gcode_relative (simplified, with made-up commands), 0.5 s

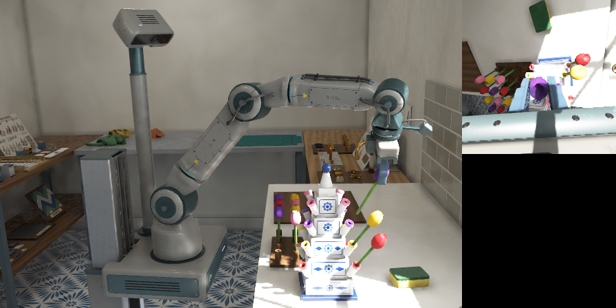R 634 -61 1257, -3 33 -94, 1 -95 -33, 25. Base. Camera 477 -1297 1608, -18 96 -23, 98 17 -4

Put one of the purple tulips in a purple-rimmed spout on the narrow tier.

G91 G1 X-13.1 Y-50.1 Z2.9 A1.9 B2.0 C0.1 S22.7
